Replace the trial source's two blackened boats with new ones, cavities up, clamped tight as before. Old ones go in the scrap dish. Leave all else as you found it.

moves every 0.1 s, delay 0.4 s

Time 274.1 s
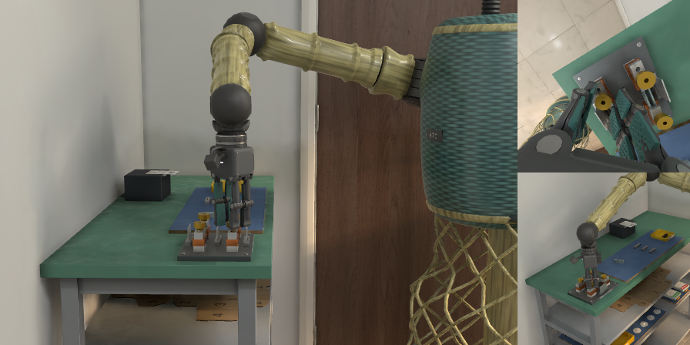C509 R487584602500600500447500585033e493487716

R501499508500553500500e506483501
R500499508500553500500e507481501
R500499508501554500500e508481499
R501500508501553500500e509480498
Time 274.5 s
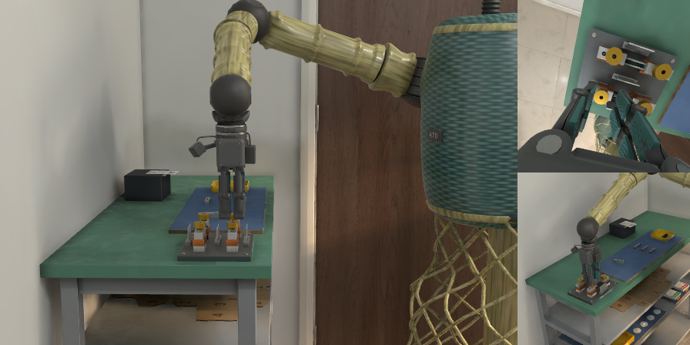C509 R487580603500600500523500597033e495479715

R501500508501553500500e509480497
R500499509500554500500e510478497
R500499509500555500500e512477495
R500499508501555500500e513477493
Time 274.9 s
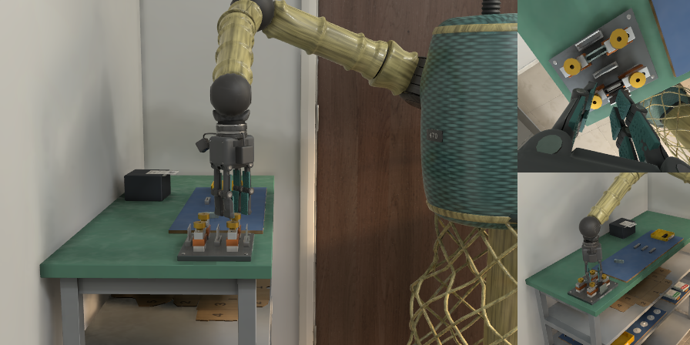C509 R487580607500600500586500552033e499471715

R501500508501556500500e514477491
R500499508501556500500e516475490
R500499509500557500500e518474488
R500499509500558500500e520474486
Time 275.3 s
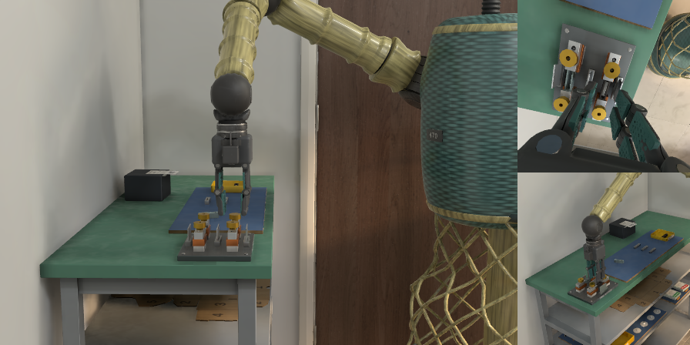C509 R487580611500600500596499473033e504461713

R501500509501559500500e522475483
R501500509501559500500e523476481
R501499509501558500500e525476479
R500499509501558500500e526477477
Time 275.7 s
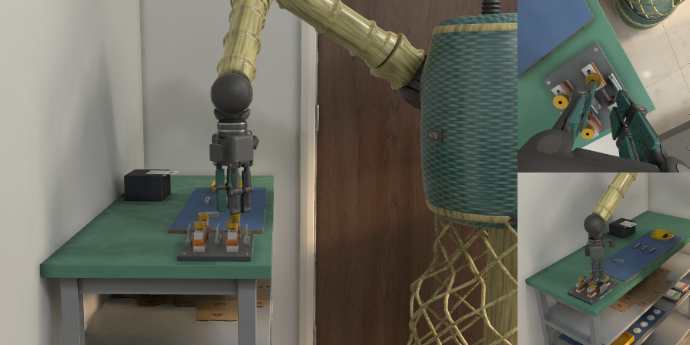C509 R487580615500600499544499410033e511450708

R500500509501558500500e527479476
R501500508500558500500e528481474
R501501507500558500500e528484472
R500504505501557500500e527489469
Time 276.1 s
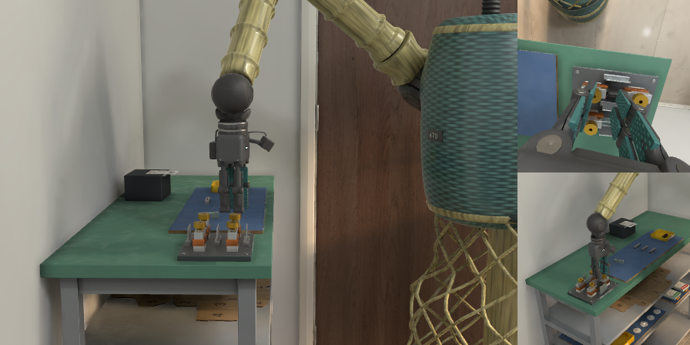C509 R487580619500600500459500409033e522440699

R500509503501556500500e525496465
R500511500501551500500e522499467
R500510500501544500500e518501471
R500507500500533500500e514502478
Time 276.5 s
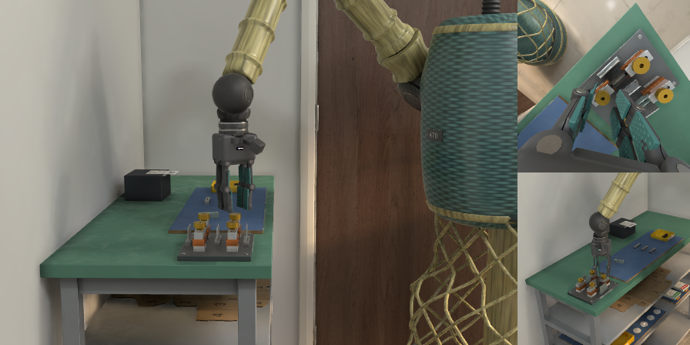C509 R487581622501600499404500472033e533433687

R500504500500523501481e511501485
R500502500500513501500
R501501500500505500500
hold
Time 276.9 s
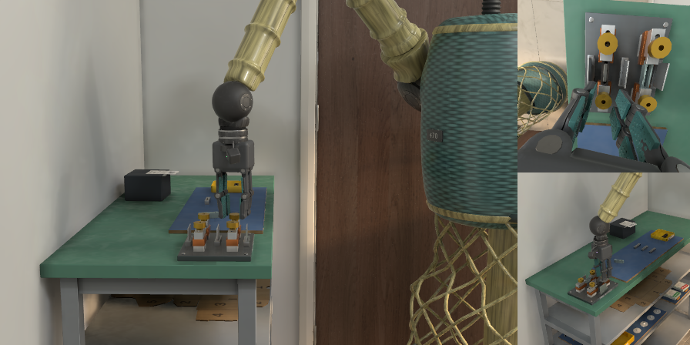C509 R487585622501600499407501537033e541434675

hold
hold
R500501500500475500500
R500501501500451500500e476503526
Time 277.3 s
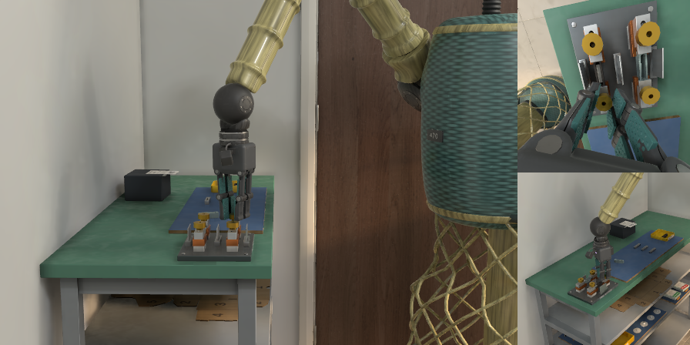C509 R487586622500600499412500548022e542434672

R499500501500441500500
R499500501499440499500e468509536
R500500501499441499500e468512538
R500500501500441500500e469514537
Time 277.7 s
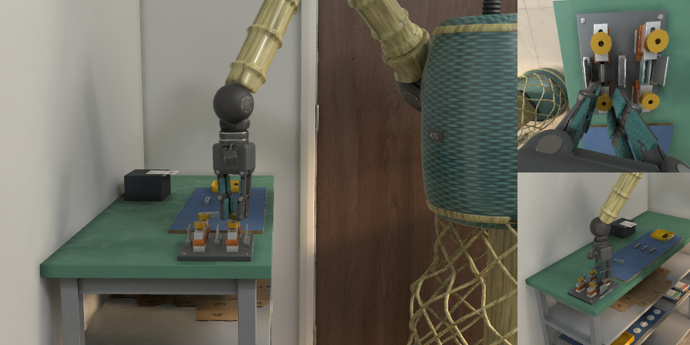C509 R487586622500600500401500515022e538434677

R500500501500441500500
R500500501499441499500
R500501501499441499500e470521534
R500501501499442500500
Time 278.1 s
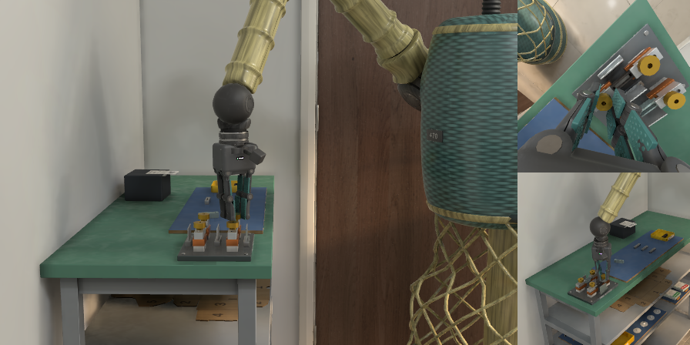C509 R488586622500600500425500434022e526438692

R500501501500442500500e474524531
R500501501500441499500
R499501501500441499500
R499501501499441499500e480526525
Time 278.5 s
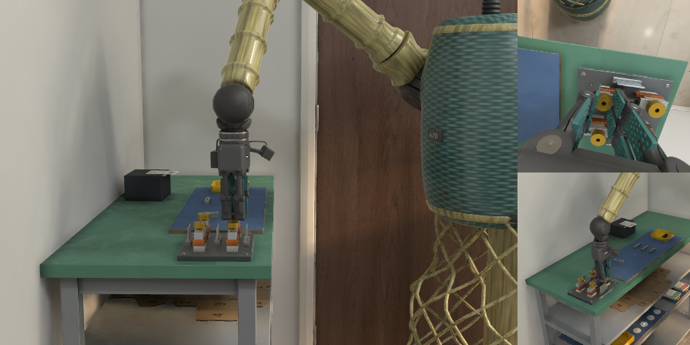C509 R488586622500600500502500400021e515446705

R499501501499442500500e481527524
R499501501499443500500
R499501501500444500500e485524518
R499501501500445500500
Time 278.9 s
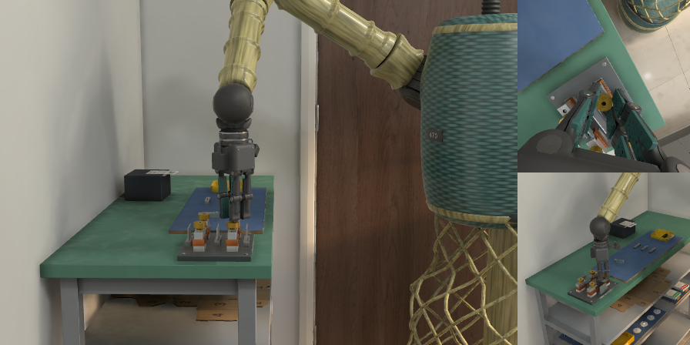C509 R488586622500600500578500438021e506456716

R499501501500445499500e488522515
R499501501500446500500
R499501501500447500500e491519512
R499501501500446500500
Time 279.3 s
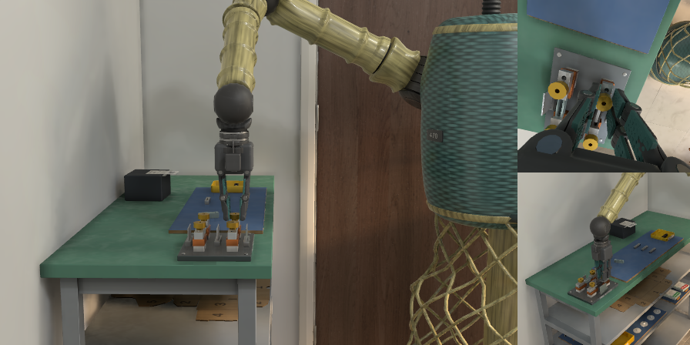C509 R488586622500600500599500516021e500466724

R499501501500446500500e493518511
R499501501500447500500
R499501501499447499500e494516509
R499501501499446499500e494516509
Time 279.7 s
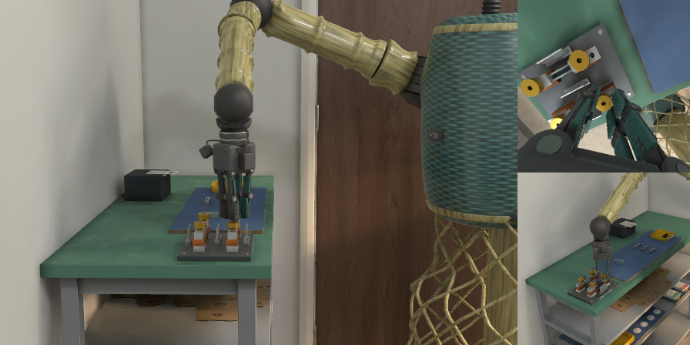C509 R488586622500600500557500582021e496473729

R499501501500446500500e494517508
R500501501500447500500
R500501501500447500500e496513506
R500501501499447500500
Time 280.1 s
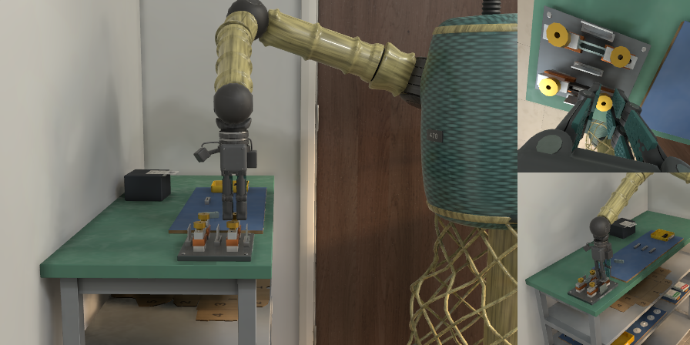C509 R487586622501600500481500598021e494480732

R499501501499447500500e496514506
R499501501500460500500
R499501501500481500500
hold
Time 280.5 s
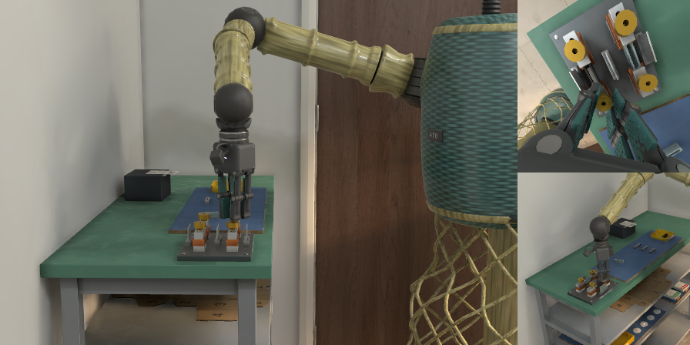C509 R488585622500600500417500556021e492486735

hold
R500500500500500500500
hold
hold
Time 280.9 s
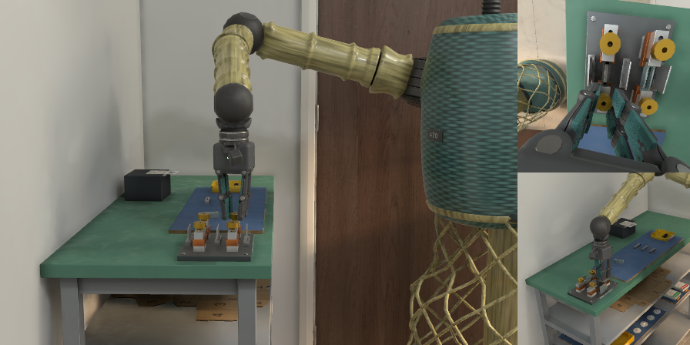C509 R488585622500600499403500522021e491488736

hold
R500500500500500500500
hold
hold
hold
R500500500500500500512
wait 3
R501500499500501500500
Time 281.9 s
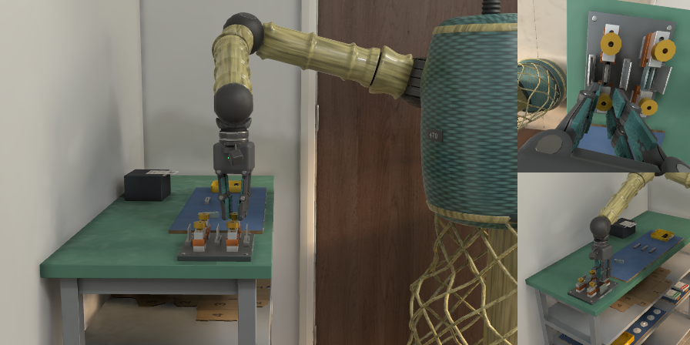C509 R487585622500600499402500521025e491488736

R501500500501515500500
R500500500501534500500e502493497
R500500500500545500500
R500500500500550500500e503489496
R500499500500552500500
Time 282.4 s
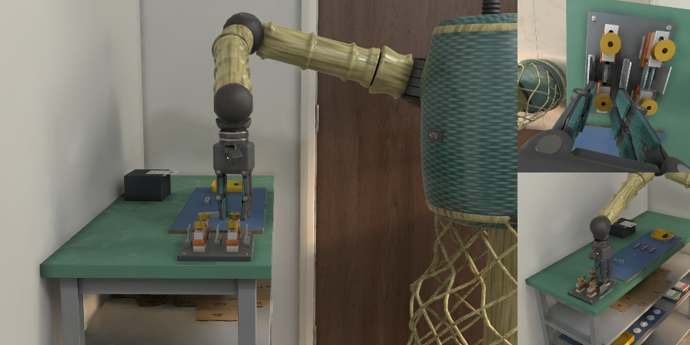C509 R487586622500600500405500530033e492487735

R500500500501553500500e504488495
R500500500501553500500
R500500500500554500500e505486494
R501499500500554500500e505486494
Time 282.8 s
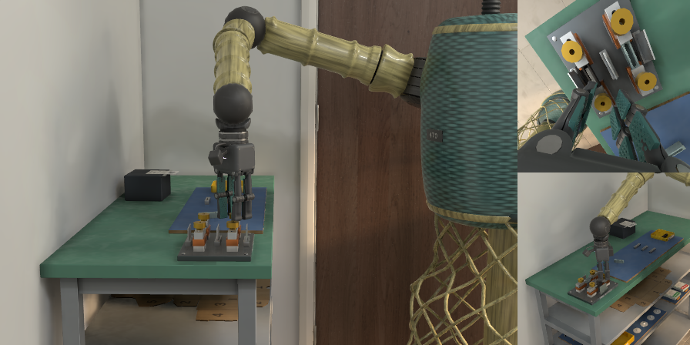C509 R487586622500600499448501585033e493482733

R501499500501553500500e505486493
R500499499501553500500
R500500500500554500500e508482491
R501500500500553501500e508483491
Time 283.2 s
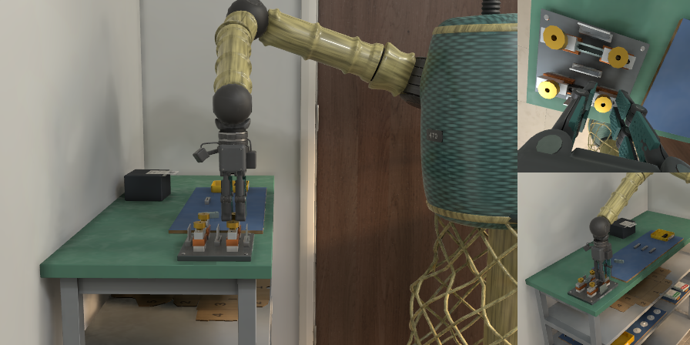C509 R487586622501600499525500597033e495477731

R500499500501553500500
R500499500501554500500e510481487
R500499499500555500500
R501500500500556500500e512479485
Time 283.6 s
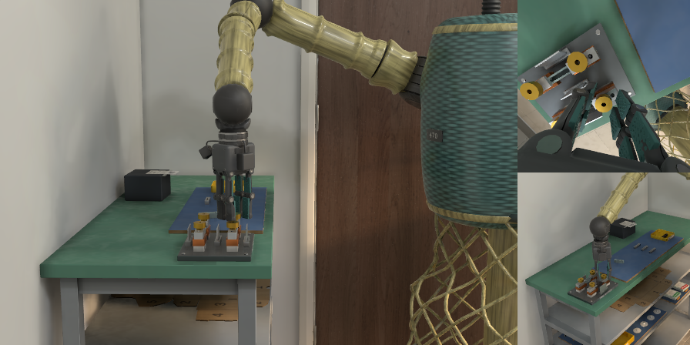C509 R487586622500600499586500551033e498469727

R500499500501556500500e513479483
R500500500501557500500
R501500499500558500500e517477479
R501499499500559500500
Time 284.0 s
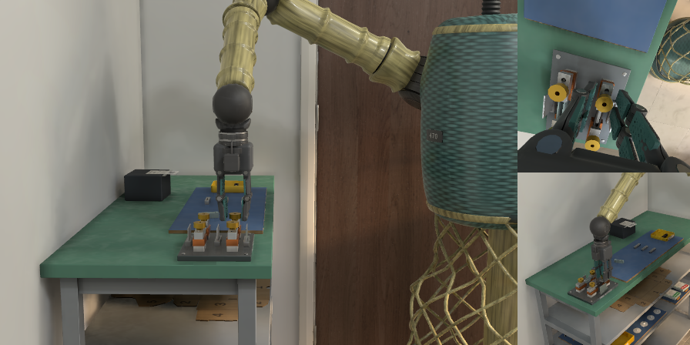C509 R487586622500600499596499472033e503461721

R500499500501559500500e521477475
R500499500501558500500
R500500500501558500500e524479472
R500499500501558500500
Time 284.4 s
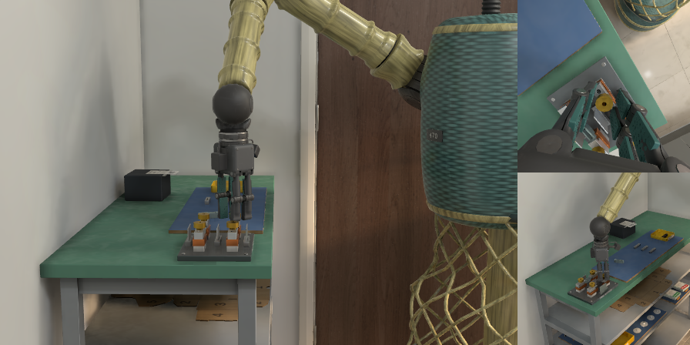C509 R487586622500600499541499409033e510451711

R500500500500559500500e526482469
R500499500500559501500e526484469
R501499500501558500500
R501500500501558500500
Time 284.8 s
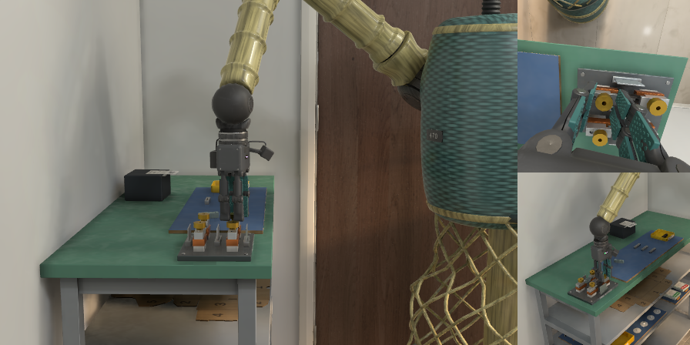C509 R487586622501600500457500410033e520442699

R500500500501558500500e528492467
R500500499500558500500
R500499500500554500485e526496471
R500499500501534500500
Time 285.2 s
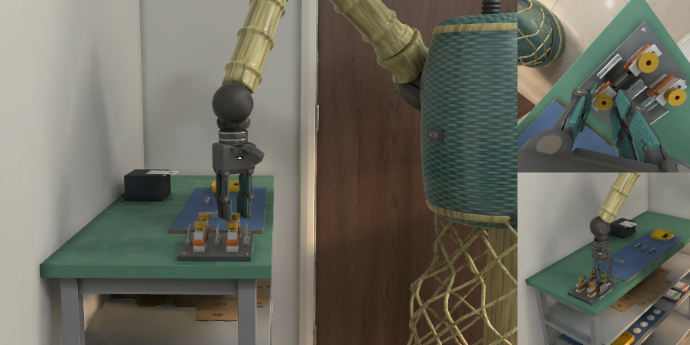C509 R487586622500600500403500476033e532436684

hold
R499500500500501501500
hold
hold
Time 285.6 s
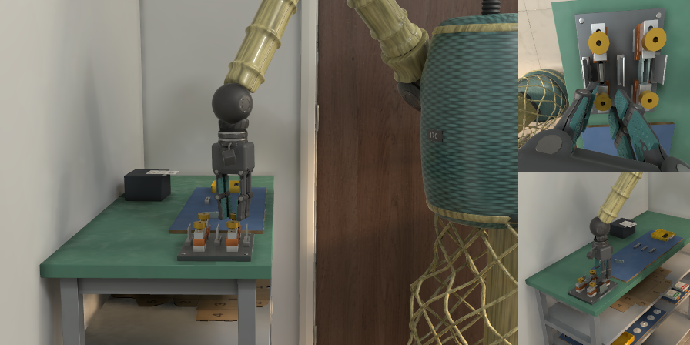C509 R487586622501600500411501546021e542434673

R500500500500475500500e486501516
R500500500500451500500
R499500501499441500500e471505534
R500500501499440500500e469508536
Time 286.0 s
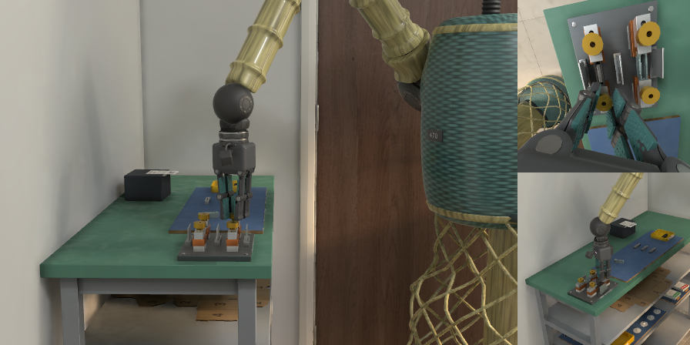C509 R487586622500600500412500548021e542434672

R500500501499441500500
R500500501500441499500e469514536
R500500500500441499500
R500500500499441499500e470519536
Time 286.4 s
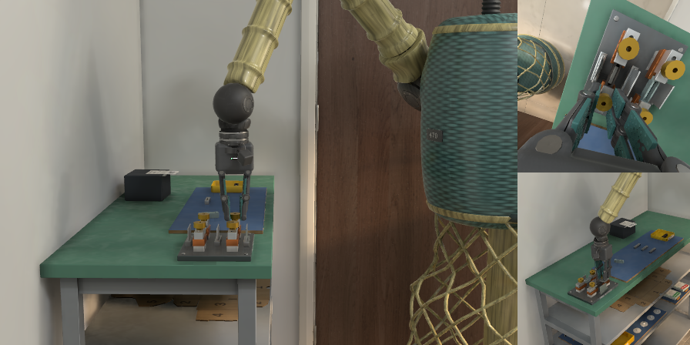C509 R487586622500600500404500472021e532436685

R500500501499441499500e470521536
R500500501499441499500
R500500501499441500500e474524531
R500500501499441500500
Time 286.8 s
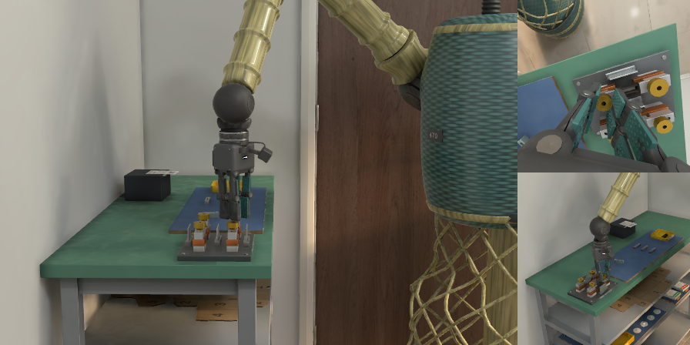C509 R487586622500600500460500408021e520442699

R500500501499442499500e478526527
R500500501500442499500e480527525
R500500501500443500500
R500500501499444500500e484524519
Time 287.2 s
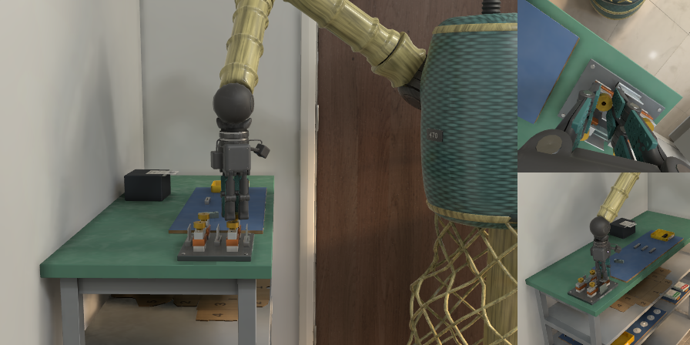C509 R487585622500600500545500411021e510451712

R500500501499444500500
R499500501500444499500e487523516
R499500501500445499500
R499500501500446500500e490521513
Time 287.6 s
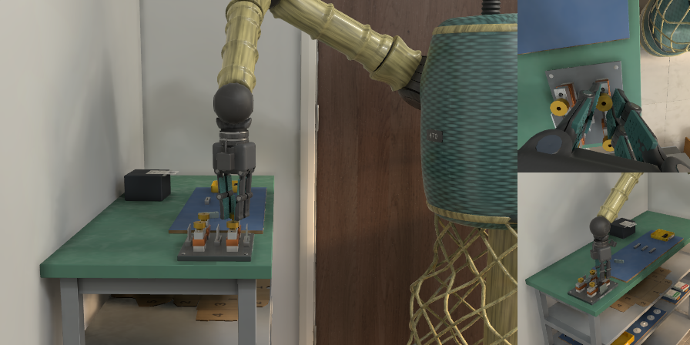C509 R488585622500600500597500475021e502461721

R500500501500446500500
R500500501500447500500e492518510
R500500501499447500500
R500500501499447500500e494516509
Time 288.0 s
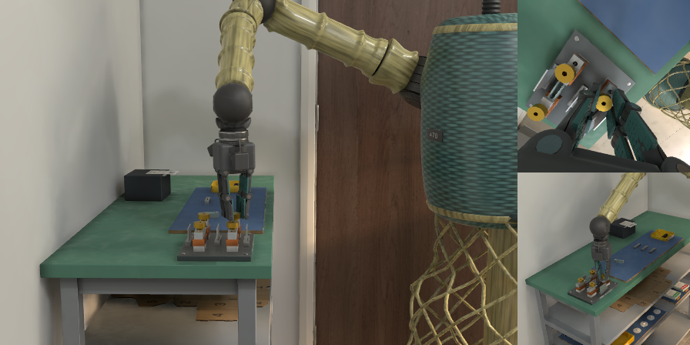C509 R488585622500600500584500554021e498470727

R500500501500447500500
R500500501500447500500e495515506
R500500501500447500500
R500500501500446500500e495515506
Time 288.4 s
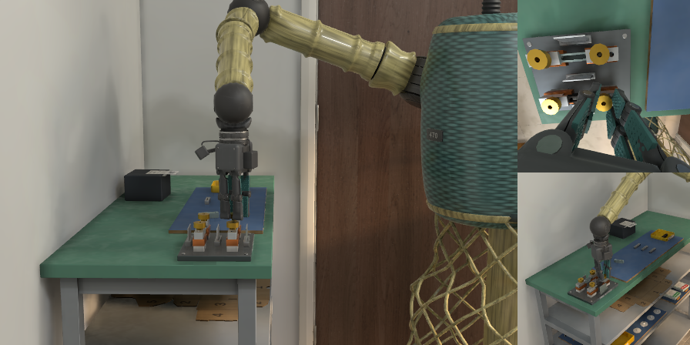C509 R488585622500600499521501598021e495477731

R500500501500446500500
R500500501500447499500e496514506
R500500501500447499500
R500500501500460500500e498508504
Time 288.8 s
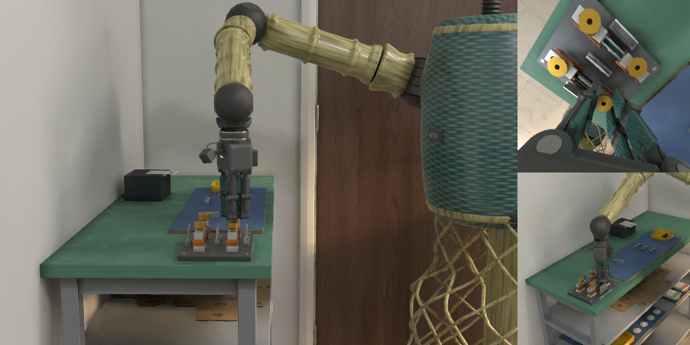C509 R488585622500600500445500583021e493483734

R500500501500482500500
R500500500500496500500
hold
R500500500500500500500
